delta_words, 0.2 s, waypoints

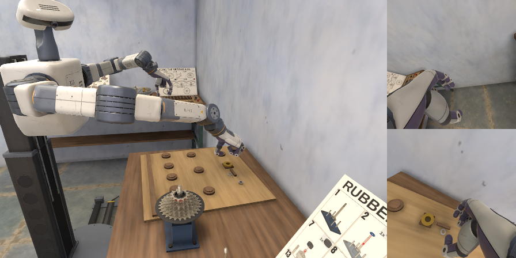R 141 433 816, -4 99 17, 99 2 10, 27, tips 16 18 107, 16 76 107, 7 43 74, -10 40 65, -21 39 59. L -171 290 1314, 1 100 -1, -81 1 -58, 55, tips 15 -12 124, 24 -82 125, 7 -82 125, -10 -40 66, -21 -39 59. Base. Camera 526, 0 36 93, 100 0 0

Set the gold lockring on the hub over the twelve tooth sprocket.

R right 7 down 29 away 39 tipaway 2 ccw 5 close 1t501500499i500501500m500500500r500500500l500500500 L right 0 open 1t500500500i500500500m500500500r500500500l500499500 B500500500
